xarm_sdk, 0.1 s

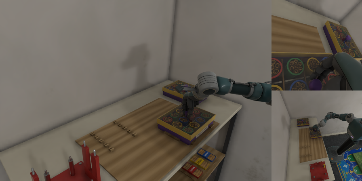R 510 -264 931, 0 1 -100, 77 -63 0, 19, tips 15 28 124, 24 61 125, 6 63 125, -10 43 56, -22 42 51. Base. Camera 138 457 1412, 64 -64 -43, -70 -71 2
arm.set_servo_cartesian([510.2, -264.1, 930.6, -179.7, -0.4, 50.7])
arm.set_gripper_position(165)
arm.move_thumb(14.9, 28.3, 124.3)
arm.move_index(23.8, 61.2, 125.4)
arm.move_middle(6.2, 62.8, 124.9)
arm.move_ring(-9.9, 43.0, 56.0)
arm.move_little(-21.9, 41.8, 50.9)
base.move(0.0, 0.0, 0.0)

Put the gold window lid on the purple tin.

arm.set_servo_cartesian([509.6, -263.9, 930.7, -179.8, -0.3, 50.7])
arm.set_gripper_position(178)
arm.move_thumb(15.1, 27.1, 124.4)
arm.move_index(23.8, 62.3, 125.5)
arm.move_middle(6.2, 63.9, 125.1)
arm.move_ring(-10.1, 42.4, 55.8)
arm.move_little(-21.2, 41.0, 51.5)
base.move(0.0, 0.2, 0.0)
